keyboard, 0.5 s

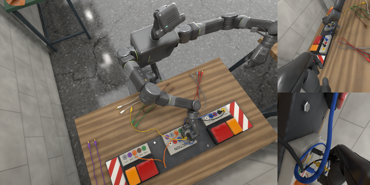R 266 863 -32, -63 33 -70, 75 3 -66, 2, tips 19 32 108, 18 54 110, 7 45 62, -10 44 56, -22 42 51. L 657 739 429, 0 100 0, 38 0 92, 15, tips 17 -26 107, 17 -68 107, 6 -43 74, -10 -40 66, -21 -39 59. Base. Camera 1781, -3 95 31, 100 4 0

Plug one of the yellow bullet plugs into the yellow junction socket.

R> d2 f9 j2 x2 thumb 0 5 -4 index 1 -3 -4
